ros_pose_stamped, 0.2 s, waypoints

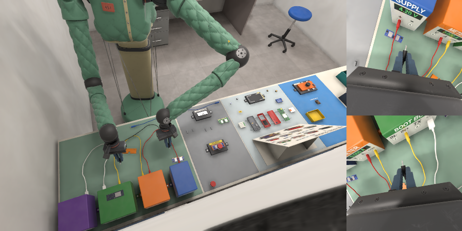R 848 -4 959, 38 11 -92, 9 -99 -8, 10. L 769 273 961, 42 11 -90, 37 -93 6, 10. Base. Camera 1122 243 1949, -49 6 -87, 4 100 5
right_pose: {position: {x: 0.8477, y: -0.0036, z: 0.9592}, orientation: {x: -0.979, y: -0.037, z: -0.194, w: 0.047}}
right_gripper: {position: 0.0102}
left_pose: {position: {x: 0.7686, y: 0.2734, z: 0.9609}, orientation: {x: -0.956, y: -0.189, z: -0.224, w: 0.016}}
left_gripper: {position: 0.0102}
base: {forward: 0.0000, left: 0.0000, turn_left: 0.000}

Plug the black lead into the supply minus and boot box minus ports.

right_pose: {position: {x: 0.8761, y: 0.0056, z: 0.9174}, orientation: {x: -0.974, y: -0.107, z: -0.195, w: 0.032}}
right_gripper: {position: 0.0000}
left_pose: {position: {x: 0.7978, y: 0.2813, z: 0.9181}, orientation: {x: -0.965, y: -0.153, z: -0.210, w: 0.023}}
left_gripper: {position: 0.0000}
